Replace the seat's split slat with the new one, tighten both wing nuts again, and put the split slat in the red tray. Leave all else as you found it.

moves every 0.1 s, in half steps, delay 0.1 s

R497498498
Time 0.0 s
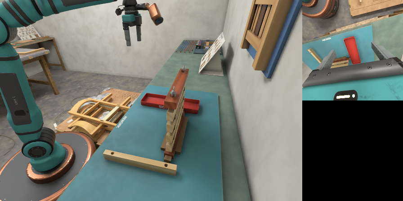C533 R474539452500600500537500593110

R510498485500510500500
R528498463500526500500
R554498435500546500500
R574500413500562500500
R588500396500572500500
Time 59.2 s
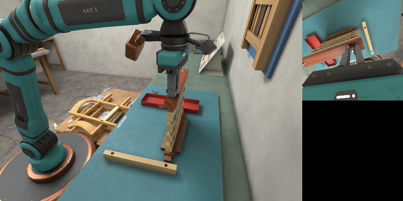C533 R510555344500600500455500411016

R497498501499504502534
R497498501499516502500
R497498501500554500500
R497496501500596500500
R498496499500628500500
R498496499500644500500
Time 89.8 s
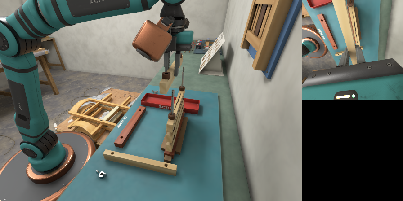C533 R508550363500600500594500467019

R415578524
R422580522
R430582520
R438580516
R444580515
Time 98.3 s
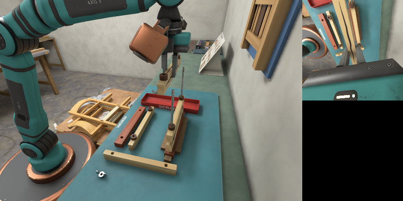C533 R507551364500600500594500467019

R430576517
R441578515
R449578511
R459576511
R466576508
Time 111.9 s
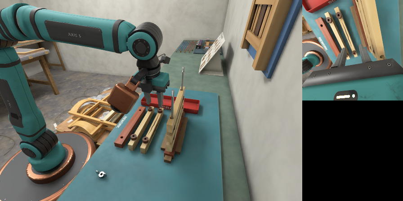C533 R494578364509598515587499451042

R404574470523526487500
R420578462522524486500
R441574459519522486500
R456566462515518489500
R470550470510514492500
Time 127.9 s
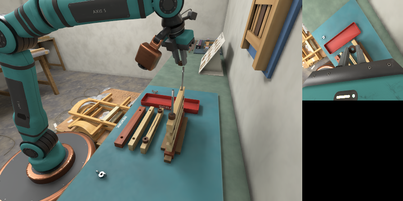C533 R526548392527591530574500433021

R502504497
R498510499
R497516501
hold
R498508499
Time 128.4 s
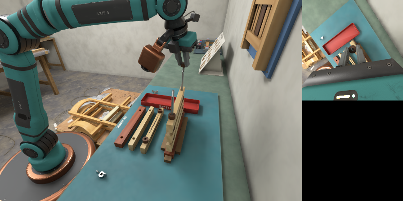C533 R527551391527591530574500433021

R497500498
hold
hold
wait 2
R498524499
R498550499
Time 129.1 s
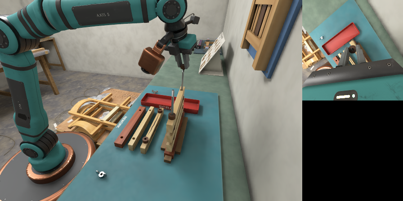C533 R527552391527591530574500433021

R498578499
R497592501
R496594499
R496590499
R497572498
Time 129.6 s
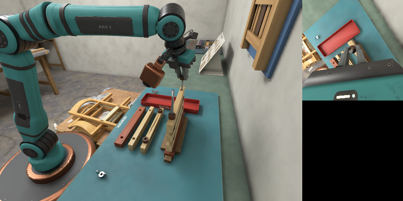C533 R527566391528591530574500433021

R497552498
R497528498
hold
R497502501
hold
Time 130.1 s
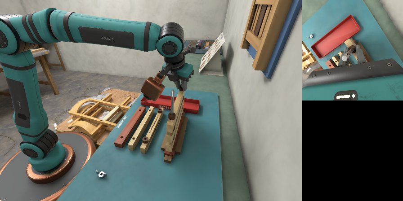C533 R527576391528591530574500433021

hold
R498498499500500500517
hold
hold
hold
R488488489
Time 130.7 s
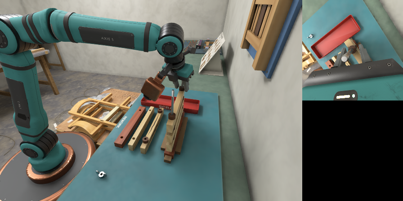C533 R527577391528591530574500433038

R473474472
R451468459496496502500
R430476454493490507500
R411498461486484510500
R392524467480478515500
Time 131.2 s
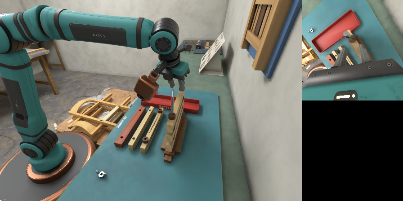C533 R518573385524593528576500436038

R379542475476472517503
R372554478475470519500
R372560478473470518500
R376562473473470515500
R386560468474472514500
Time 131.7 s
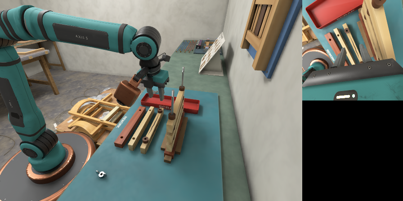C533 R494583380509598515587499452041

R404556463475474512500
R427550462478478511500
R453544463482484509500
R474534467487488505500
R488522475492492504500
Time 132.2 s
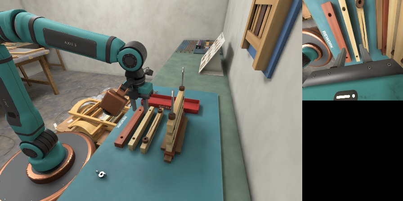C533 R481593374501600503593500464041

R494512484
R498504492497498501500
hold
hold
hold
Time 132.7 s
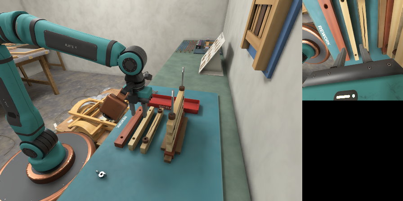C533 R480595371500600500594500467041

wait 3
R498526499
R497556501
R497588501
R499600502
R499592502
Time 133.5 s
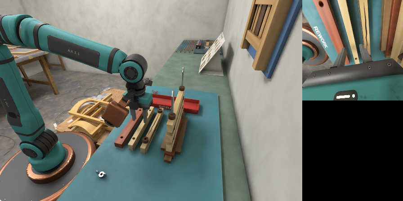C533 R480604371500600500594500467041

R498574499
R498544499
hold
hold
hold
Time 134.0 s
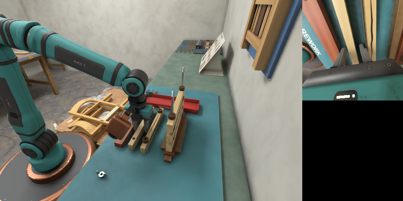C533 R480616371500600500594500467041

R497498501500500500460
hold
hold
hold
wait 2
R503466499
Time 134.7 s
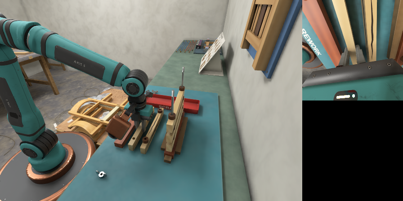C533 R480617371500600500594500467019

R509430497
R525392493
R540372488
R551364486
R555362484
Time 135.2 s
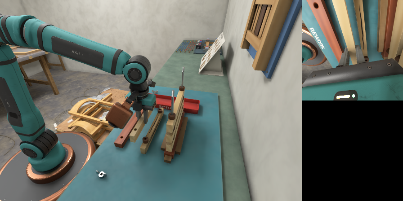C533 R486598369500600500594500467019

R556360485
R557360484
R557360484
R558360482
R561362481
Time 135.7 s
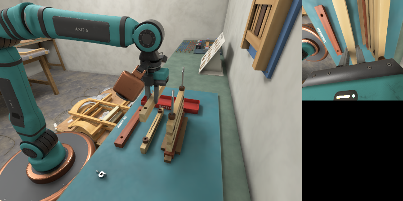C533 R496574367500600500594500467019

R564366481
R566376482
R566390482
R560414483
R555436484
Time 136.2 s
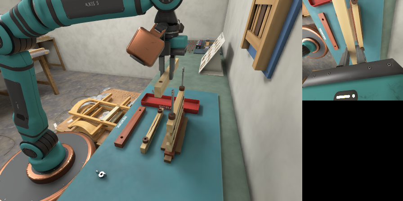C533 R509549363500600500594500467019

R541460487
R528478490
R516490494
hold
hold
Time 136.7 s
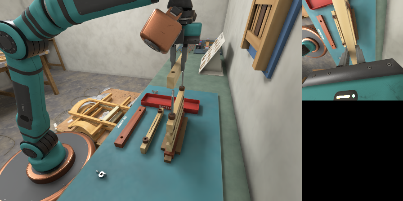C533 R516543361500600500594500467019

hold
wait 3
R496508499
R496518499
R496524499
R497524501
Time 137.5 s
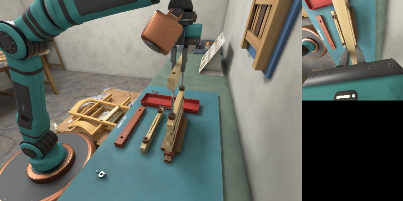C533 R516545361500600500594500467019

R498526499
R498528499
R497520501
R496510499
hold
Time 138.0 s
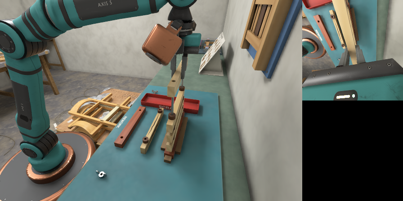C533 R517550361500600500594500467019

hold
hold
R498528499
R498560499
R497592501
